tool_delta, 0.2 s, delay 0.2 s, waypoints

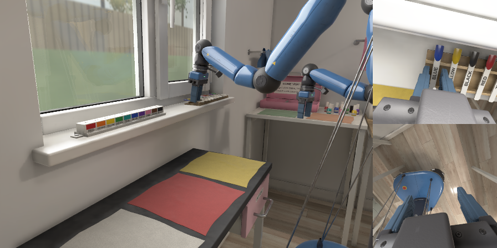R 607 258 1316, -4 100 -3, 69 5 72, 87. L 41 157 1172, -14 99 9, 50 0 87, 23. Base. Camera 1163, 0 23 97, 100 0 0

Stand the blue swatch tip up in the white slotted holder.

R500500500500500500500 L500500504500500500500 B500500500
